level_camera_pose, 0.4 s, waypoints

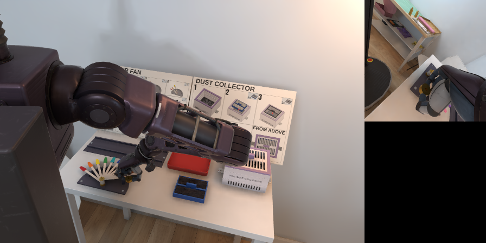R -149 666 646, 0 100 -1, -99 0 12, 10, tips 14 23 91, 15 54 92, 5 37 55, -8 34 50, -17 32 46. Base. Camera 722, 3 55 84, 100 -5 0
R463667411500600499401500512010t500500500i500500500m500500500r500500500l500500500 B500500500

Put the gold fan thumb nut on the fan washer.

R441667417500600499400500508000t500504499i501494498
